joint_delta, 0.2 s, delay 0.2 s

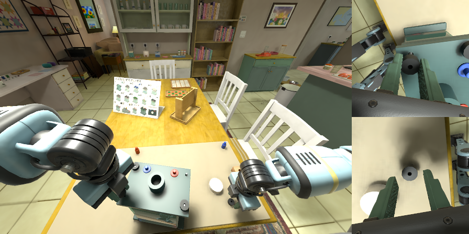R joints 111 58 -126 132 -116 65 -10, 316 -259 56, 0 0 -100, -100 0 0, 37. L joints 120 41 -94 137 -84 87 152, 315 139 244, 0 0 -100, 83 -56 0, 24. Torso joints 451. Base. Camera 173 -8 618, 78 -7 -62, -9 -100 0

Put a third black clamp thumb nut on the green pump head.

R500500500500500500501500 L490502494501485494499476 B500500500
